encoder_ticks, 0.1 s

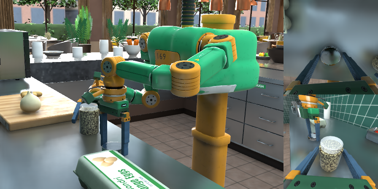R joints -8 0 25 119 -110 86 -65, 369 -99 925, 56 76 -34, 81 -59 1, 80. L joints 73 25 -78 95 -105 96 79, 369 79 896, 0 1 -100, 20 -98 -1, 80. Torso joints 809. Camera 774 835 1241, -53 -82 -22, -84 54 2
1961,2051,2332,3404,801,3026,1307,80,2880,2335,1157,3126,853,3139,2945,80,809

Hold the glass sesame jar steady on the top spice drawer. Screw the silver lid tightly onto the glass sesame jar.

1961,2050,2330,3402,799,3025,1306,40,2880,2335,1157,3126,854,3139,2944,40,809
